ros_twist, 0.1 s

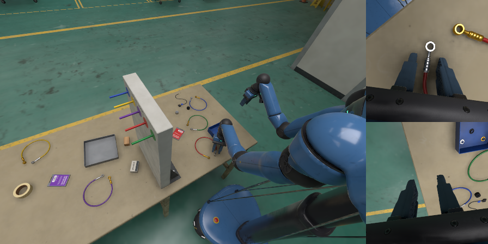R 531 -279 244, 17 2 -99, 4 100 2, 34. L 417 15 16, -22 27 -94, 77 64 0, 34. Base. Camera 125 601 1022, 48 -41 -78, -56 -82 8

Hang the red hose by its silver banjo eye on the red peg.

right_twist: {linear: {x: 0.000, y: 0.000, z: 0.000}, angular: {x: 0.00, y: 0.00, z: 0.00}}
right_gripper: {position: 0.034}
left_twist: {linear: {x: 0.000, y: 0.000, z: 0.000}, angular: {x: 0.00, y: 0.00, z: 0.00}}
left_gripper: {position: 0.034}
cmd_vel: {linear: {x: 0.000, y: 0.000}, angular: {z: 0.00}}
